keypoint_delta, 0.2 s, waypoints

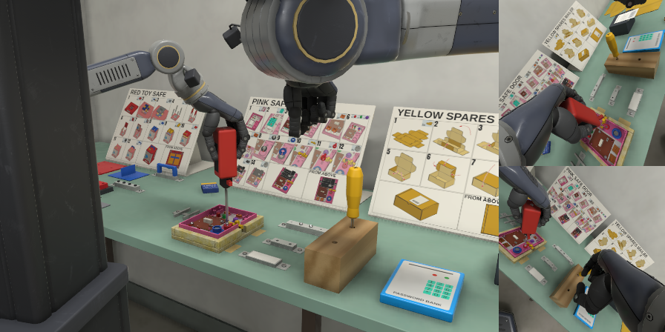R 87 157 746, 0 100 0, 38 0 92, 5, tips 17 33 106, 18 61 108, 6 43 74, -10 40 66, -22 39 59. L -51 226 925, 2 100 -1, -94 1 -35, 36, tips 15 -21 124, 20 -72 125, 4 -72 125, -12 -71 122, -27 -87 110. Base. Camera 428, 0 27 96, 100 1 0

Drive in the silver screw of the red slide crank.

R500500500502500504499500495t500499500i500500500m500500500r500500500l500500500 L501500501514499506486499496t502458482i500524492m500512496r500507498l499499499 B500500500
